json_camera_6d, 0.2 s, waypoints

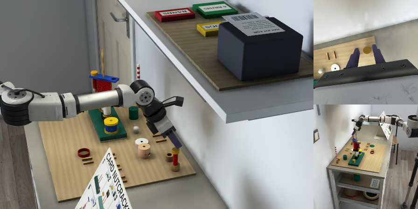R 60 118 1702, 47 69 55, 30 46 -83, 39. Base. Camera 1044, -1 -88 -48
{"arm": {"position": [0.060, 0.118, 1.702], "rotation": [0.826, -0.564, -0.009, 0.305, 0.459, -0.834], "gripper": 0.039}, "base": [0.000, 0.000, 0.000]}

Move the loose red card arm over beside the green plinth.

{"arm": {"position": [0.061, 0.142, 1.715], "rotation": [0.825, -0.565, -0.012, 0.302, 0.459, -0.836], "gripper": 0.039}, "base": [-0.001, 0.000, 0.000]}
